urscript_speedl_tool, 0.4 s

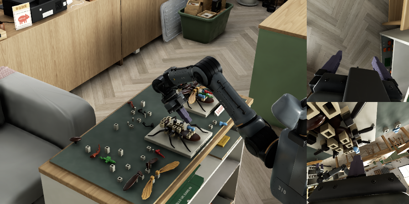R 183 1153 1665, 61 70 -39, 66 -16 74, 0. L 195 1404 930, 0 100 0, -55 0 84, 94. Base. Camera 2110, 1 54 84, 100 -2 0

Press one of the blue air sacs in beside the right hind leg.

speedl(in_tool([-0.019, 0.006, 0.022, 0.49, 0.48, 0.83]), a=5) # right
rq_move(254) # right
speedl(in_tool([0.000, 0.000, 0.000, 0.00, 0.00, 0.00]), a=5) # left
rq_move(0) # left
set_base([0.000, 0.000, 0.000])
